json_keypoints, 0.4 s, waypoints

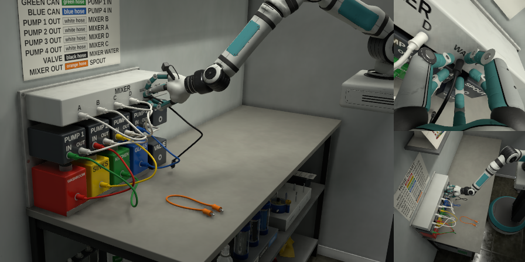R 754 391 301, 94 5 -33, -5 -96 -28, 39, tips 0 -28 146, 26 -8 146, 16 22 147, -16 22 146, -27 -9 147. Base. Camera -110 1666 641, 45 -84 -29, -88 -48 3
{"arm": {"points": [641.2, 385.1, 340.7, 755.7, 419.2, 308.9, 752.8, 362.8, 292.4], "thumb": [0.0, -27.5, 146.3], "index": [26.1, -8.4, 146.4], "middle": [16.0, 22.2, 146.5], "ring": [-15.7, 22.5, 146.1], "little": [-26.6, -8.8, 146.9]}, "base": [0.0, 0.0, 0.000]}

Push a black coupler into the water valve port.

{"arm": {"points": [616.7, 377.0, 367.6, 726.1, 427.6, 331.7, 732.1, 353.0, 323.8], "thumb": [0.0, -35.5, 146.3], "index": [33.2, -10.4, 146.4], "middle": [21.0, 28.3, 146.6], "ring": [-20.7, 28.5, 146.1], "little": [-33.6, -10.8, 146.9]}, "base": [0.2, 0.0, 0.000]}
